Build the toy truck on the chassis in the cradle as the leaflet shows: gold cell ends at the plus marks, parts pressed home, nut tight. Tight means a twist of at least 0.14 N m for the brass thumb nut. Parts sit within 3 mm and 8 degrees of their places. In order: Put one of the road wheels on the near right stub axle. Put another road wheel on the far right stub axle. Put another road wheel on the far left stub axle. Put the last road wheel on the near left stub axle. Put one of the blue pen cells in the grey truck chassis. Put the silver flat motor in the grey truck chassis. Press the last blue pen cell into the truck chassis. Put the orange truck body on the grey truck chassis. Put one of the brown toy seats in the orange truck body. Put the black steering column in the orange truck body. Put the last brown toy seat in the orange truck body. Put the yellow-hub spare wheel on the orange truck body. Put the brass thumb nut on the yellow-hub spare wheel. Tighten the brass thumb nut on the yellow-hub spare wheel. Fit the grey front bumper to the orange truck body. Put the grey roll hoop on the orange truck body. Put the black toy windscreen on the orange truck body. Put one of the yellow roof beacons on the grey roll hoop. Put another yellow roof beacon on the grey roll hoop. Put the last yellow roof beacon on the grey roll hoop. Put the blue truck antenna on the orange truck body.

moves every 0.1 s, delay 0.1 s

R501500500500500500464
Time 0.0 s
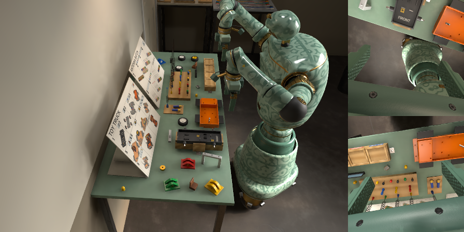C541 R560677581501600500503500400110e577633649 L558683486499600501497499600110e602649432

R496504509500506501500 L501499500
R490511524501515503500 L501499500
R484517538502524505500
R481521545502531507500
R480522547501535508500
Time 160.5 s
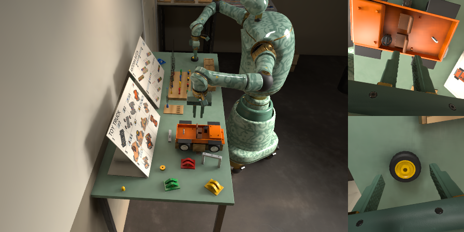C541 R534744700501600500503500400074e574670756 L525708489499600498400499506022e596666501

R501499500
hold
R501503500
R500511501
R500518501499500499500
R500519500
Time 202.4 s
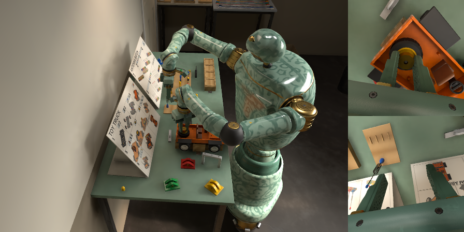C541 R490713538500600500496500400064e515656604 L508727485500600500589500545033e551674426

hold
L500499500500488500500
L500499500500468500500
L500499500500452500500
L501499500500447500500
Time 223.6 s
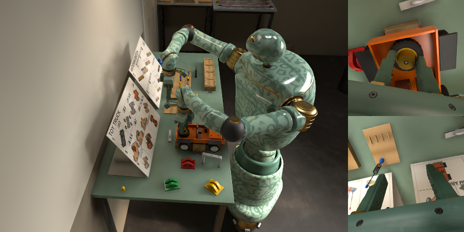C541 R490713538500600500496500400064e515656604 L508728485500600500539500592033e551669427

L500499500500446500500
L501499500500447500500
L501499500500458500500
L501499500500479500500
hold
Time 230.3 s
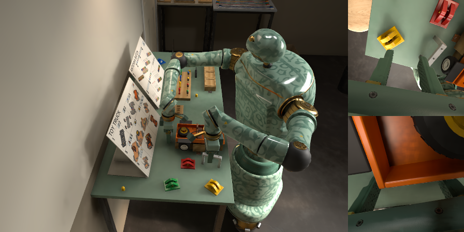C541 R489751499500600501496501400083e502676566 L533711430500600501496499600041e591658385

R501454500500526500500
R502452500500533500500e501481504
R503453499500536500500
R506457498500537499500
R512460497500537499500
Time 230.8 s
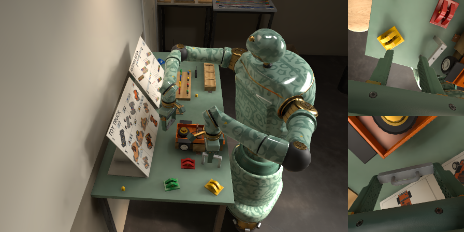C541 R490729498500600500447500415083e503668568 L533711430500600501496499600041e591658385

R518463496501536500500
R524470495501536500500
R529476494500537500500
R532483493500536500500
R535488492500536500500
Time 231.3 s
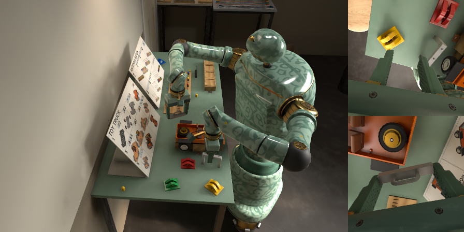C541 R503712495500600500404500473083e504660566 L533711430500600501496499600041e591658385

R536493492500537499500
R537496492500537499500
R537498492500537500500e499511483
R538500492500537500500
R538500492500537499500
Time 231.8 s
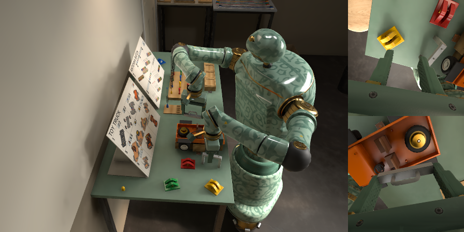C541 R522710491500600501408499539083e504664559 L533711430500600501496499600041e591658385

R538500492500537499500
R539500492500536500500
R540502491500536500500
R542505491500537499500
R542510491500537499500e508524467
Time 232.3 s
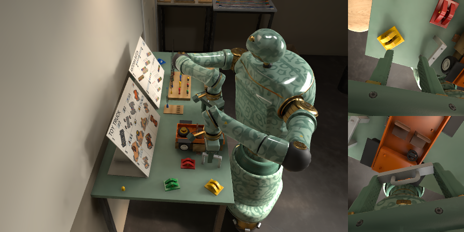C541 R543711486500600501452499588083e506670545 L533711430500600501496499600041e591658385

R539519491500536500500e510531468
R534527492500534500500
R522529495500527500500
R511528499500518499500
R503517500499508499500
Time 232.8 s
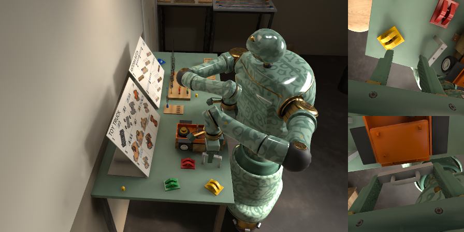C541 R557723483500600501501499600083e510683534 L533711430500600501496499600041e591658385

hold
R500500500500500501500
hold
hold
R500504500500501500500
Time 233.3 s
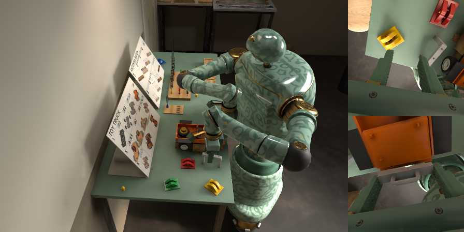C541 R557726483500600501505499600083e510687534 L533711430500600501496499600041e591658385

R500508499500502501500
R500511499e500500500
R500511500e499498502
R500510501
R501509501
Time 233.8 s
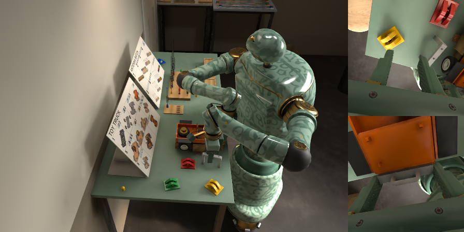C541 R557731483499600501507499600083e510687534 L533711430500600501496499600041e591658385

R501508500
R500507500
R500504500
hold
hold
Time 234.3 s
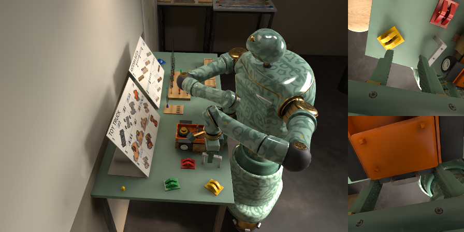C541 R557734483499600501507499600083e511690535 L533711430500600501496499600041e591658385

R500501500
R500504500
R500506501
R500508501
R500511501
R500512500
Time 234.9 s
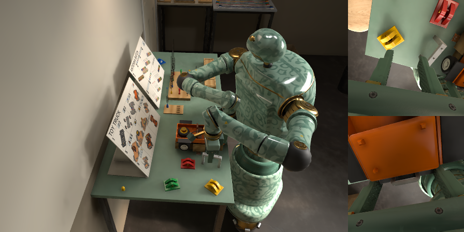C541 R557735483499600501507499600083e511690535 L533711430500600501496499600041e591658385

hold
hold
R500507501
R500502501
R500499501
R500497500
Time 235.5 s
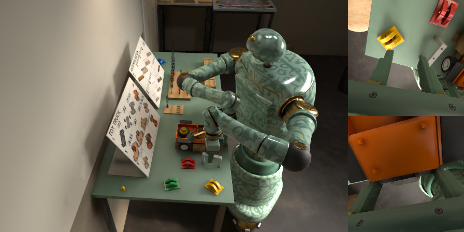C541 R557735483499600501507499600083e511690535 L533711429500600501496499600041e591658385

hold
hold
hold
R501498500500500501516
hold
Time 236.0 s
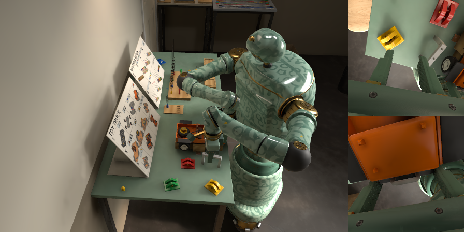C541 R557735483499600501507499600084e511690535 L533711430500600501496499600041e591658385

hold
R500500501
hold
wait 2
R501479500 L501499500500500500493
R500457500
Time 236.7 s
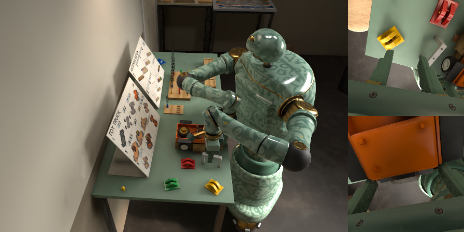C541 R557734483498600501507499600099e510688534 L533711430500600501496499600036e591658385

R493444501500501500500
R484443501501502500500
R467451501501503500500
R452464501500503500500 L501501503500501500500
R441479501500503499500e491483531 L505509516499506500500
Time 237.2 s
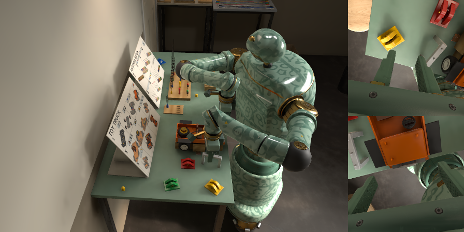C541 R549709482498600501510499600099e508671537 L533711429500600501496499600034e591657385

R436489501500503500500e493489528 L511517532499511500500
R434496502500504501500e495491523 L515525542500516500500
R434499502500504501500e496494521 L517529544500519501500
R435500506500504500500 L514531535500516501500
R437500513500504501500 L509527522501510500500
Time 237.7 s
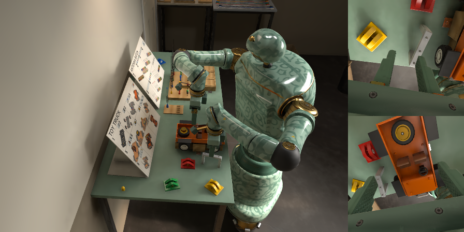C541 R513703483500600501516499599099e505664552 L539723447499600500521500598034e581663390

R445499528500504501500 L504516510
R455499542500504501500 L502506503
R472499555499504501500 L501500501
R487499562500504501500
R497499565500504501500
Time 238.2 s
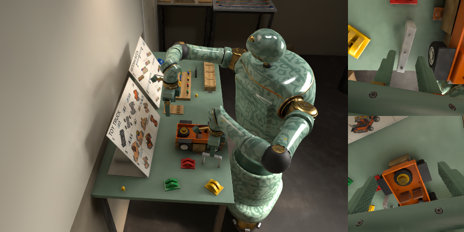C541 R491703500500600500523500597099e504663568 L541729451500600501527499596034e580666390

R503499566501504500500
R505500567501504500500
R505502566501503500500
R505508562501503500500
R504514555501503500500
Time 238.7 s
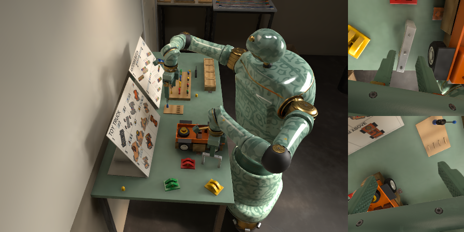C541 R492703538499600500530500596099e514666606 L541729451500600501526499596034e580666390

R503521539501502499500
R502523523501501499500
R501516510
hold
hold
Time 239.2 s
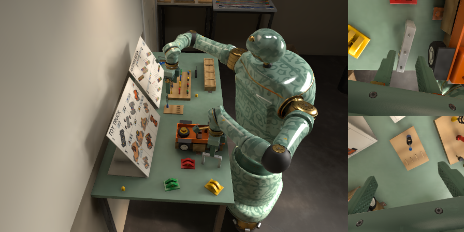C541 R493712552500600501532500595099e521670616 L541729451500600501526499596034e580666390

hold
R501500500 L499508499499501500500
L499516499
L500520500
L500519500
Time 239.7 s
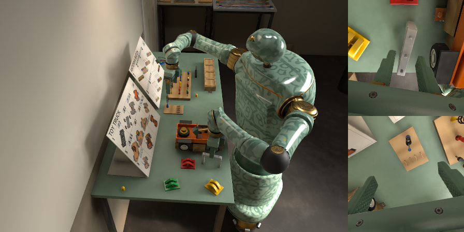C541 R493712552500600501532499595099e521670616 L540733451500600500527500596034e579670390

L500512500
L501505500
hold
hold
L500499500500500501466
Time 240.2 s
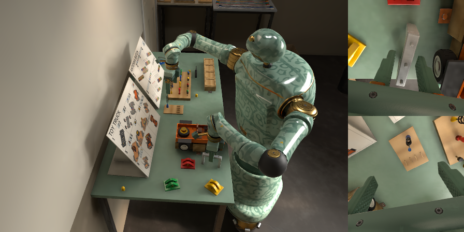C541 R493712552500600501532499595099e521670616 L540738451500600500527500596034e579672390

hold
hold
hold
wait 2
L501481500500494500500
L500462500500487500500
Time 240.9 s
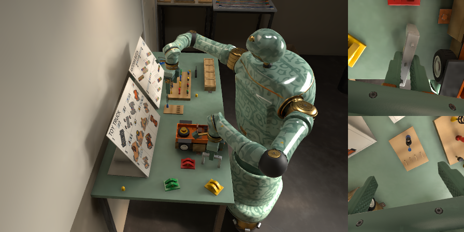C541 R493712552500600501532499595099e521670616 L540738451499600500527500596015e579672390

L499446501500477500500
L497438501500470499500
L490435502500465499500
L482439503500462499500
L466454506500460500500e490465526
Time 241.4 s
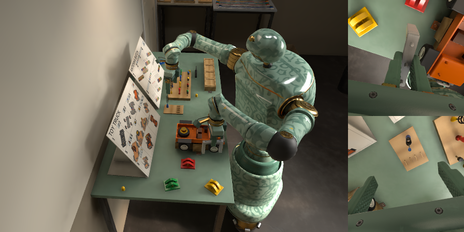C541 R493712552500600501532499595099e521670616 L538711451499600500485500599015e582651393

L453471511500460500500
L450487522500461500500
L457495535500461501500
L479500549499462502500
L499505559499462502500
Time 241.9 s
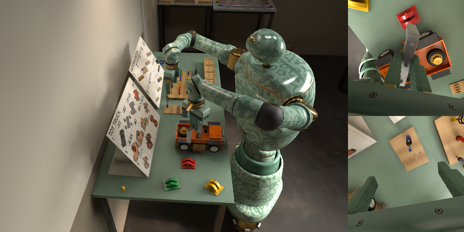C541 R493712552500600501532499595099e520670616 L516697463501600501419500558015e569635417

L511517555500466502500
L513530544501471501500
L509536525501479500500
L504533511501487500500
L502520503501494500500
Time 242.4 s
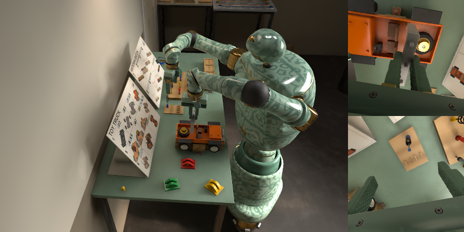C541 R493712552500600501532499595099e520670616 L519707484500600500401500513015e564632431

L502508501
hold
hold
L501504500499499500500
L501509499
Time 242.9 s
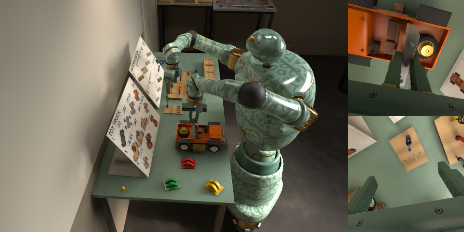C541 R493712552500600501532499595099e520670616 L520713485500600500400500507015e562633432

L500511500
L500511500
L501509500
L501507500
L501505500
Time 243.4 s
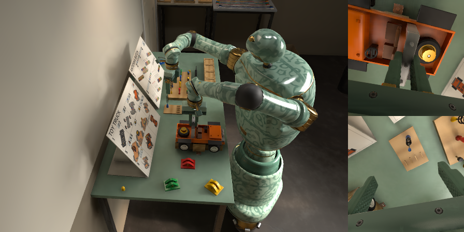C541 R493712552500600501532499595099e520670616 L520718485500600500400500506015e561636432

L501505500
L501506500
L501507500
L501510500
L501511500
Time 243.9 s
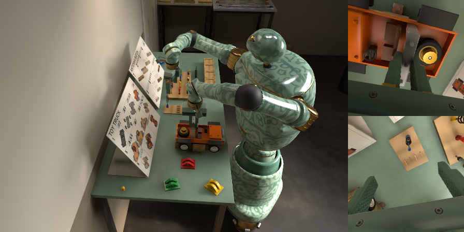C541 R493712552500600501532499595099e520670616 L520720485499600500400499506015e560637432

L501511500
L501510500
L501507500
L501503500
L501500500
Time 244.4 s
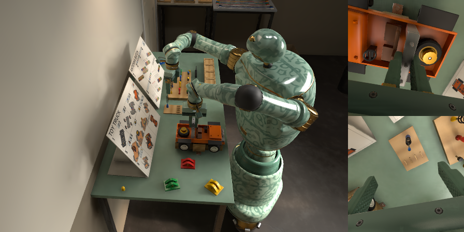C541 R493713552500600501532499595099e520671616 L520720485499600500400499506015e560637432

L501498500
L501497500
hold
hold
L501498500500500499516
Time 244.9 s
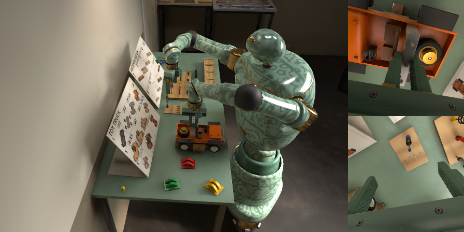C541 R493712552500600501532499595099e520670616 L520720485499600500400499506015e560636432

hold
L501498500
hold
hold
hold
R504486509500504500460 L500483500
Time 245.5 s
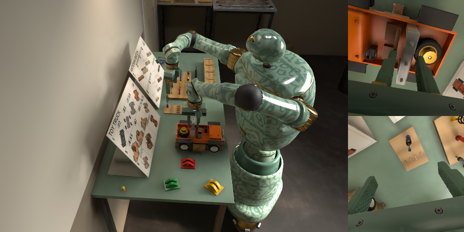C541 R493712552500600501532499595099e520670616 L520719485500600500400500506031e560636432

R509474521500508500460 L500466496
R516473537500512501460 L500462478500504501500
R521482550500514500460 L501471458500508500500
R523491557500516500465 L500481443500510500500
R524496559500518500500 L499488438500511500500
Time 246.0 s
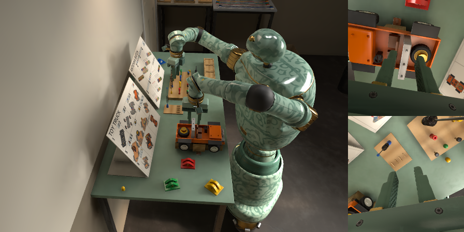C541 R500703569499600500549500587022e531669626 L520705473500600500401500514031e567631425

R525499560501519500500 L499493437500512499500
R525500560501519499500 L499494437499512499500
R525501560500520499500 L499495438499512500500
R525501560500520499500e562502516 L500496443499510500500
R525500560501520499500e563490511 L500497453499507500500
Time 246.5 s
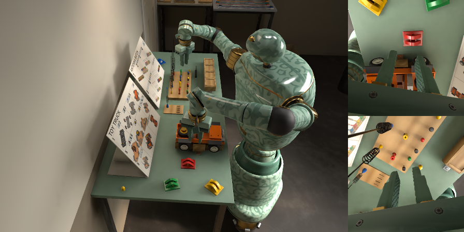C541 R512703600499600499576501565022e559676642 L519701440499600501406499534031e579637403

R525499561501521499500e561484505 L500497465499505500500
R525500561501521500500 L500499481
R525503561501520500500 L500500493
R524511559501519500500
R522521555501519500500 L500500500500500500500
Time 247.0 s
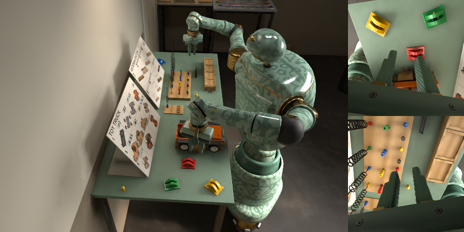C541 R525704631500600499594501534022e590672644 L519700428499600500408499540031e584640397

R518535545501519500500e524519495
R514548534501518500500e518528495
R508555521501516500500e512532495
R505554510501513500500e506530495
R502546504501510500500e504527495
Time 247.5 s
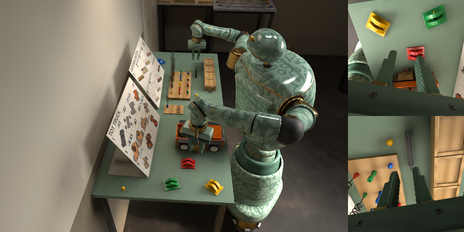C541 R533726649500600499600500503022e602682642 L519700428499600500408499540031e584640397

R501535502501506500500
R500519501500503500500
R500506500
hold
hold
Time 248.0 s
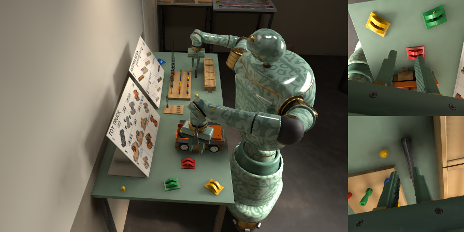C541 R533739649500600499600500496022e603691640 L519700428499600500408499540031e584640397

hold
hold
R504512501e503499499
R507524501500501499500e506501498
R506530501e504503498
R503526501e501502499
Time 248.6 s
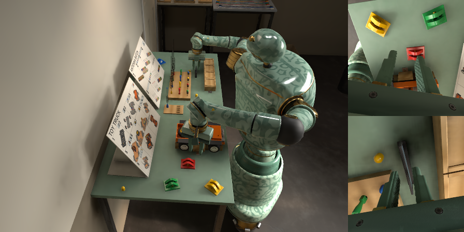C541 R534745649501600499600499495022e604691640 L519700428499600500408499540031e584640397

R501516501
R501505500
hold
hold
R500500500500500500478
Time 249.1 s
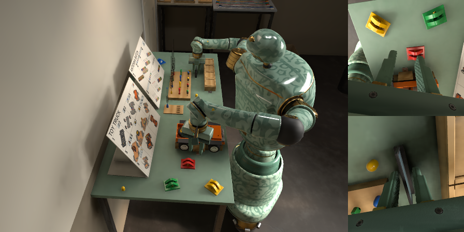C541 R535751649501600499600499495022e605692639 L519700428499600500408499540031e584640397

hold
hold
hold
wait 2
R500482500
R500464500
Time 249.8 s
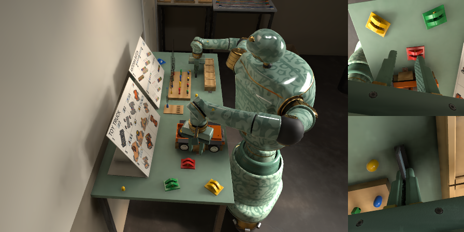C541 R535751649501600499600499495003e605690640 L519700428499600500408499540031e584640397

R500452499
R500449499e498476504
R500455499e497480503
R500465499e497484502
R500481500
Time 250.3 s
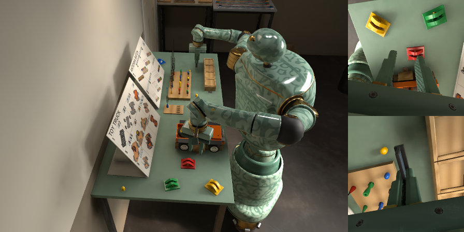C541 R535729649501600500600499495003e605681641 L519700428499600500408499540031e584640397

R500493500
hold
hold
B501502496
B502506485
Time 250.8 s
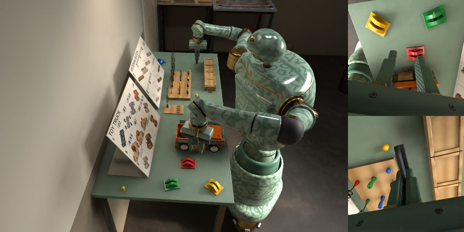C541 R535724649501600500600499495003e604678641 L519700428499600500408499540031e584640397

B504511470
B506516454
B508520442
B509523433
B510524429
